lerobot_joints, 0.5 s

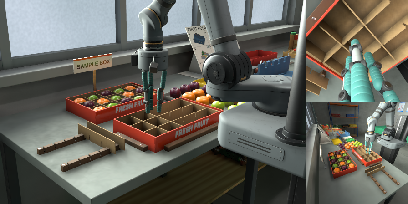R joints -43 41 13 127 -12 47 -10, 446 118 92, -1 0 -100, -1 -100 0, 28. Torso joints 693. Base. Camera -339 911 497, 66 -67 -33, -71 -71 1
{"j1.pos": -43.3, "j2.pos": 41.2, "j3.pos": 12.8, "j4.pos": 127.1, "j5.pos": -12.0, "j6.pos": 47.4, "j7.pos": -9.9, "grip.pos": 22, "t1.pos": 692.8, "forward.pos": 0.0, "left.pos": 0.0, "turn_left.pos": 0.0}

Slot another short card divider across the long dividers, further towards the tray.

{"j1.pos": -51.4, "j2.pos": 32.4, "j3.pos": 23.1, "j4.pos": 109.7, "j5.pos": -14.2, "j6.pos": 55.6, "j7.pos": 4.6, "grip.pos": 22, "t1.pos": 692.5, "forward.pos": 0.0, "left.pos": 0.0, "turn_left.pos": 0.0}
